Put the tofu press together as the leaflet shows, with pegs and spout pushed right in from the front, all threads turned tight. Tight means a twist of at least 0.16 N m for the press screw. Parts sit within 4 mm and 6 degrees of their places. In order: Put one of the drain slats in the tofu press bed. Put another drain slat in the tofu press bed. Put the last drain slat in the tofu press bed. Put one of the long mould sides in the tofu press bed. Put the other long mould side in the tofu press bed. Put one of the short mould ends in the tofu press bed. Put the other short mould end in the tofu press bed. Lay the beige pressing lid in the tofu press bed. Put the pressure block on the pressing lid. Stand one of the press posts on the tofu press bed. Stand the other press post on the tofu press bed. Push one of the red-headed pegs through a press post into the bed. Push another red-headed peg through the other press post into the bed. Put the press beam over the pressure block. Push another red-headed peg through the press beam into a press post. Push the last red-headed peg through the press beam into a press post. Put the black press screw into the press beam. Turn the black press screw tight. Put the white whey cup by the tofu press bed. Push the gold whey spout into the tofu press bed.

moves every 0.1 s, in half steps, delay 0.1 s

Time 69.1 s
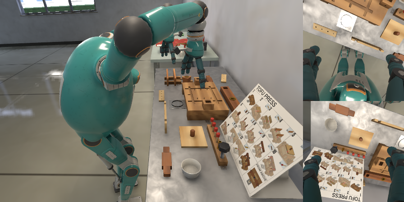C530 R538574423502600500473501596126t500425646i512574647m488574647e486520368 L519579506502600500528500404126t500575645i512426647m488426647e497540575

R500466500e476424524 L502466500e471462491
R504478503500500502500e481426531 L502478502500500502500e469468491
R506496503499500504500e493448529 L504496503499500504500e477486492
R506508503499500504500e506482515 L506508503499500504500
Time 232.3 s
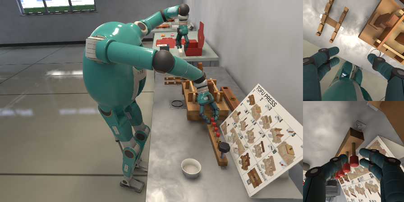C530 R571651452525584451589500546015t500483646i512516647m488516647e508564438 L548588578500600500542500409056t500537646i512464647m488464646e520543646

Rt500505498i500495498m500495498
Rt500505498m500495498
hold
hold
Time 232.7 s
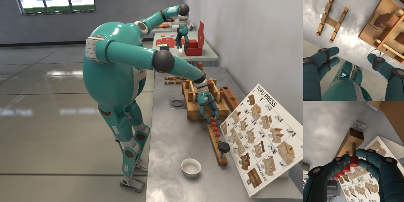C530 R571651452525584451589500546010t500486644i512512645m488515646e508564438 L548588578500600500542500409056t500537646i512464647m488464646e520543646

hold
R500482500m500495499
R500464500
R498450500
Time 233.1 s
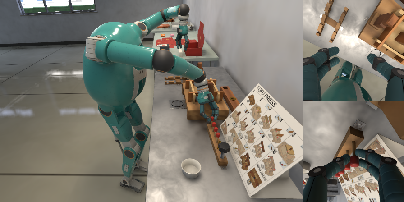C530 R572647452525584451589500546010t500486644i512511645m488515647e508561437 L548588578500600500542500409056t500537646i512464647m488464646e520543646

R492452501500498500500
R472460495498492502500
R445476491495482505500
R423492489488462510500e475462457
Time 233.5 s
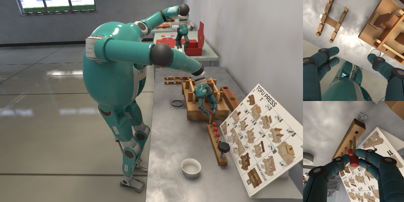C530 R565639451527583452585502552010t500486644i512511645m488514647e505554430 L548588578500600500542500409056t500537646i512464647m488464646e520543646

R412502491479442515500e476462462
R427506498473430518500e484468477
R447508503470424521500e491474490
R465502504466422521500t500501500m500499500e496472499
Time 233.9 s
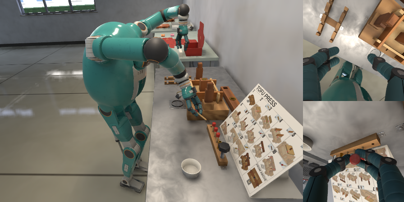C530 R550639451541579454548525584005t500488644i512511645m488510645e501547424 L548588578500600500542500409056t500537646i512464647m488464646e520543646

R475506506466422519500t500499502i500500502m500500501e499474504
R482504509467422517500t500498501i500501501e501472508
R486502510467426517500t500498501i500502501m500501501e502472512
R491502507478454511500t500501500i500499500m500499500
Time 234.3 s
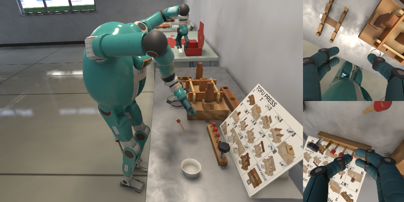C530 R546640452555574462491551586007t500487645i512512646m488511646e501541426 L548587578500600500542500409056t500537646i512464647m488464646e520543646

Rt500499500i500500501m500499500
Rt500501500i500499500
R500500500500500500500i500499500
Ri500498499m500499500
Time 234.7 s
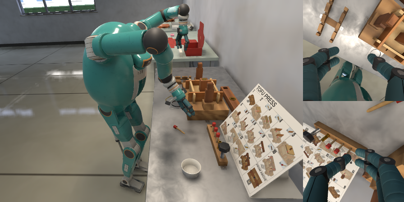C530 R545640453557574464484553583006t500488645i512512647m488510646e501540426 L548588578500600500542500409056t500537646i512464647m488464646e520543646

Rt500504498i500495498m500496498
Rm500496499
Rt500499501i500501501m500501501
R507498497504508499500t500495502i500505501m500505501
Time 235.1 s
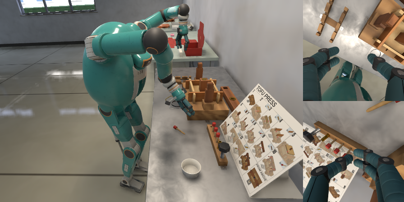C530 R545640453557574464484553583000t500490644i512508645m488507646e501540426 L548588578500600500542500409056t500537646i512464647m488464646e520543646

R513496494511518498500t500489502i500511501m500511501
R522492491515530494500t500486501i500515501m500516501
R530490489520540491500t500488500i500513500m500514500
R535488487524546492500
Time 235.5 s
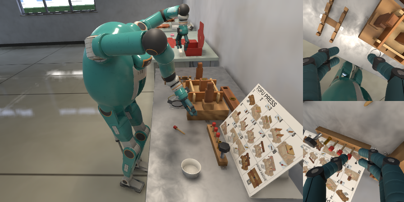C530 R550639451552576460505544590029t500476646i512522647m488522647e500541425 L548588578500600500542500409056t500537646i512464647m488464646e520543646

R537488486526546492500i500504500
R539488486524548490500
R537488486522550489500e504508503
R537488486520550489500e507506507
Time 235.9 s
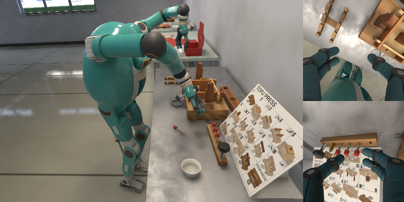C530 R558636447542580457541526588035t500473645i512526647m488526646e500543423 L548588578500600500542500409056t500537646i512464647m488464646e520543646

R539486486518548489500
R537488486516548488500
R537488486514550486500
R535494486514548488500
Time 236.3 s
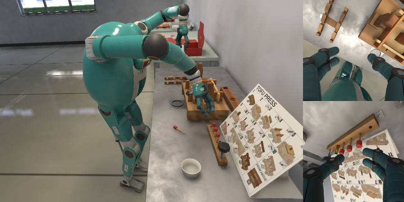C530 R566633444533582453573510568035t500473645i512526647m488526646e502546426 L548588578500600500542500409056t500537646i512464647m488464646e520543646

R533498487512544490500
R524512490510534491500
R513532494505520495500
R506528499503508496500
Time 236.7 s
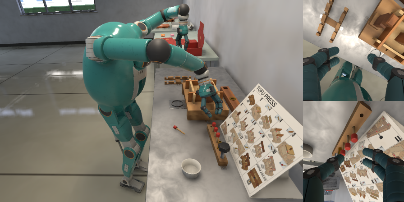C530 R571636442525584452588501547035t500473645i512526647m488526646e504552429 L548588578500600500542500409056t500537646i512464647m488464646e520543646

R502512500
hold
hold
R498518500
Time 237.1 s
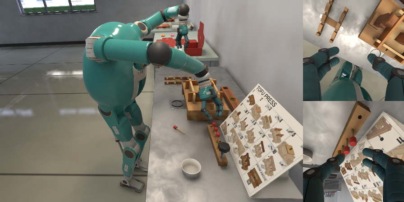C530 R571638442526584452588500547035t500473645i512526647m488526646e504553429 L548588578500600500542500409056t500537646i512464647m488464646e520543646

R498536498
R500548500e508526513
R502546500
R500538500
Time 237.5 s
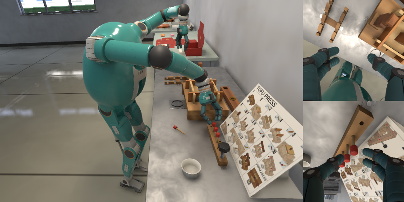C530 R571647442526584452588500547035t500473645i512526647m488526646e505558431 L548588578500600500542500409056t500537646i512464647m488464646e520543646

R498528500500502500500
R500514500
hold
hold
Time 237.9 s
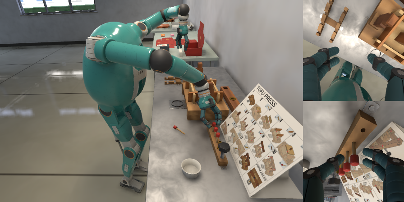C530 R571651442525584452589500546035t500473645i512526647m488526646e506561432 L548588578500600500542500409056t500537646i512464647m488464646e520543646

Rt500504500i500496500m500496500
Rt500512500i500488500m500488500
Rt500512500i500488500
Rt500511500i500489500m500489500
Rt500504499i500497499m500497499
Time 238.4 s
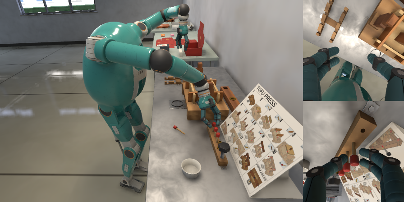C530 R571651442525584452589500546015t500484646i512516647m488516647e506561432 L548588578500600500542500409056t500537646i512464647m488464646e520543646

Rt500505498i500496498m500496498
hold
Rt500505498i500497499m500494498
hold
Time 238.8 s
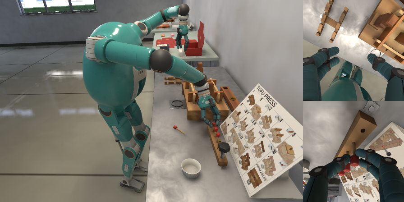C530 R571651442525584452589500546010t500486645i512511645m488515646e506561432 L548588578500600500542500409056t500537646i512464647m488464646e520543646

hold
R500482500
R500462500
R500450500500498500500
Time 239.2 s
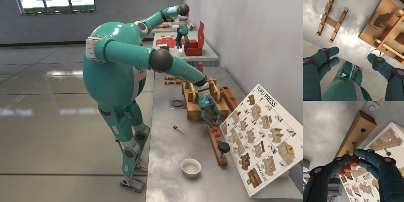C530 R571648442525584452589500546009t500486645i512511645m488515646e505559431 L548588578500600500542500409056t500537646i512464647m488464646e520543646

R498444500498496502500
R498426500493484507500e493444493
R496406499486470512500e489426492
R494394499481458515500e484422489
